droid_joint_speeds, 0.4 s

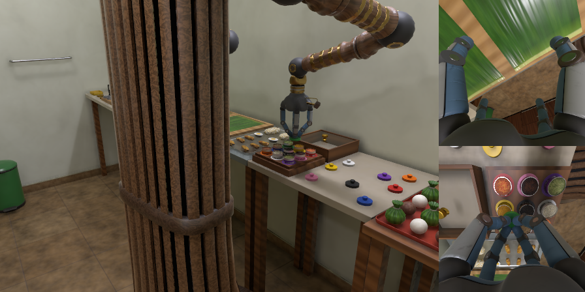R joints 20 75 -112 98 71 -71 -41, 578 28 124, -1 -1 -100, -57 82 0, 11, tips 0 -16 178, 15 0 178, 0 14 178, -15 0 178. L joints 9 67 87 68 -67 -84 13, 616 736 163, 0 0 -100, 0 -100 0, 195, tips 0 110 179, 110 0 179, 0 -110 179, -110 0 179. Torso joints 526. Base. Camera -667 -752 581, 67 67 -34, 70 -71 -2

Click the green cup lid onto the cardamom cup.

[-0.30, -0.07, 0.11, -0.40, 0.08, 0.01, -0.12, 1.00, 0.000, 0.000, 0.000, 0.000, 0.000, 0.000, 0.000, 0.000, 0.000, 0.000, 0.000, 0.000, -0.01, 0.00, 0.00, 0.01, 0.00, 0.00, 0.00, 0.00, 0.000, 0.000, 0.000, 0.000, 0.000, 0.000, 0.000, 0.000, 0.000, 0.000, 0.000, 0.000, 0.000, 0.000, 0.000, 0.000]
